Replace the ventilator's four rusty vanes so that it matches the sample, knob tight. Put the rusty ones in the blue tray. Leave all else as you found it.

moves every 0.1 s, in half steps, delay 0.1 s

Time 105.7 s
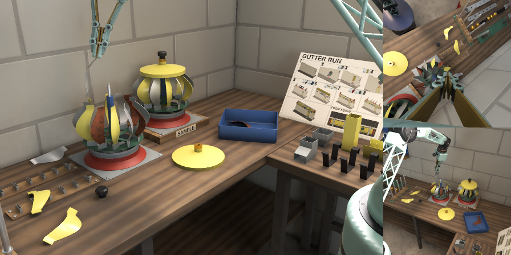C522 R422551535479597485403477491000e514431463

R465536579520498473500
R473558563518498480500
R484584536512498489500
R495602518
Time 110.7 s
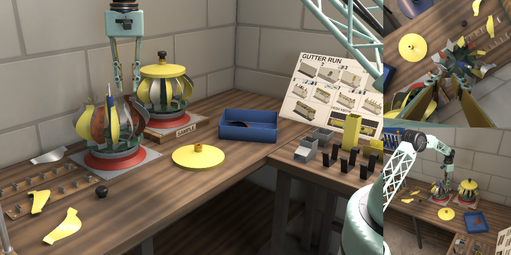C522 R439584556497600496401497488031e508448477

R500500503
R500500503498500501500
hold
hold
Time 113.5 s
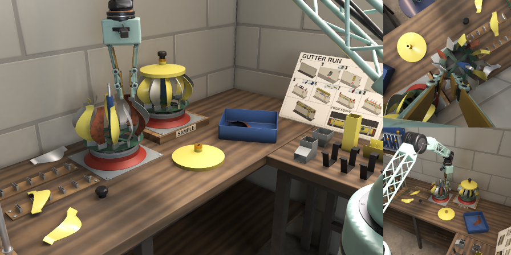C522 R438590556500600497401500488022e505451478

R501498494503500500500
R499494488507500500500
R499486491507500500500
R499482496
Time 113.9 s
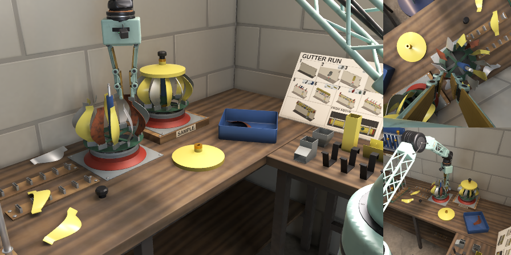C522 R438590554500600500401500488022e505449476

R501476502
R502468503
R508446511
R519426521
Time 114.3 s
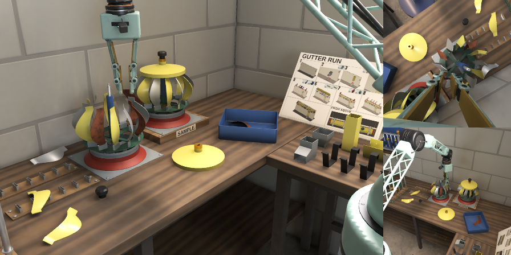C522 R438585554500600500401500488022e506447475

R527408528
R533404533
R547414533503506498500
R565436530507512495500
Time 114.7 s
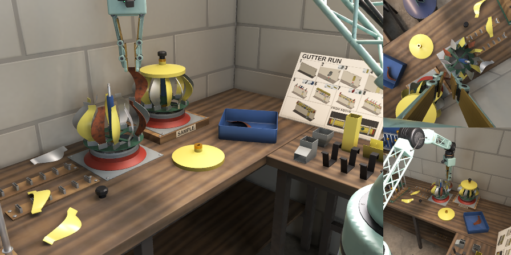C522 R444565560500600500401500488022e512441473

R588464524514520492500
R604486522519524489500
R613504521521528488500
R612512524521528488500
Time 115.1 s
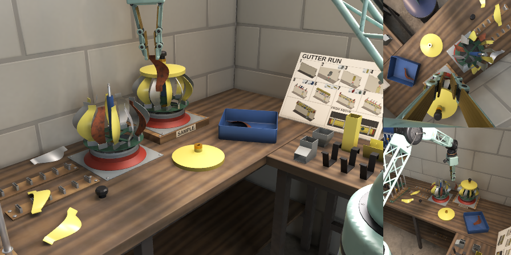C522 R463559566504599510400504503022e522431469

R610526525521528488500
R608536525520528486500
R602546526520528486500
R601550529520528486500
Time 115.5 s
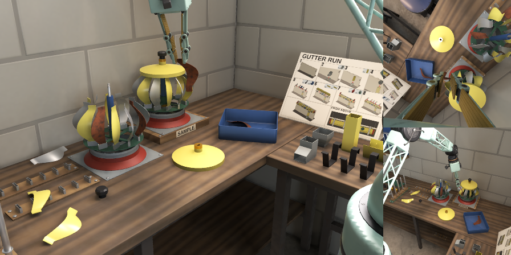C522 R485564570514597522403508524022e530424466

R601554532521526488500
R599554533521526488500
R599552536521526488500
R598552539521528488500
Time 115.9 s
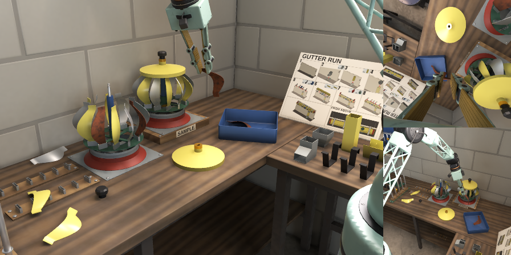C522 R506575577525592531410510543022e533426470

R596552543521528488500
R594554547521526488500
R593552549521526488500
R593554549519526489500
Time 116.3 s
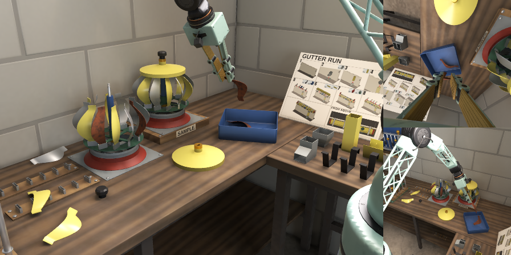C522 R526585586538585536421509561022e535432478

R592554551521526488500
R590554552522526489500
R588558548522524489500
R580564544519522489500
